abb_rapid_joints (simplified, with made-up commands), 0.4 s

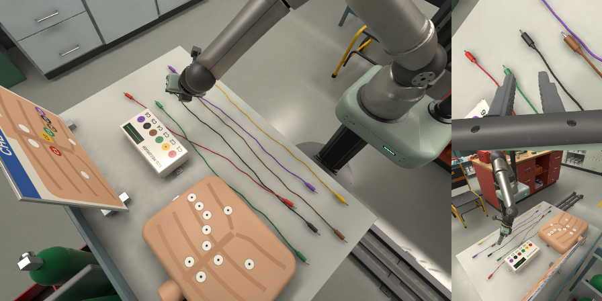R joints 47 47 16 91 -72 42 -33, 502 -475 93, 0 -61 -79, -76 51 -39, 28. Torso joints 535. Camera 766 24 741, -32 -32 -89, -74 67 2
MoveAbsJ [47.4,46.6,16.0,90.9,-72.0,42.2,-32.5], v10, fine, tool0;
g_MoveTo 28.2;
Set_torso [534.6];

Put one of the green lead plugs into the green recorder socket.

MoveAbsJ [44.1,54.2,16.3,83.4,-79.6,46.6,-55.5], v150, fine, tool0;
Set_torso [533.7];
